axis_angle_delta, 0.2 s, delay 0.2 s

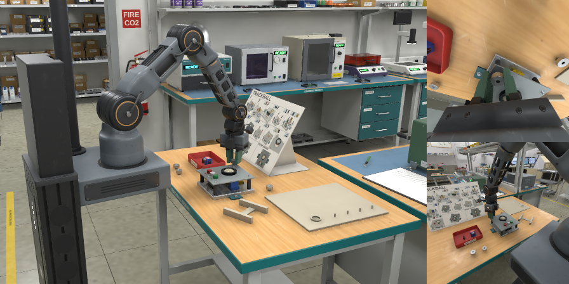R 508 49 85, 0 0 -100, 54 -84 0, 23. Base. Camera -353 -1328 666, 47 83 -30, 87 -49 0

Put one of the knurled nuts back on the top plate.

position: 0.0 -0.1 0.0; rotation: 0.01 -0.01 -1.00 6.2; gripper: 3.8
base: 0.0 0.0 0.0
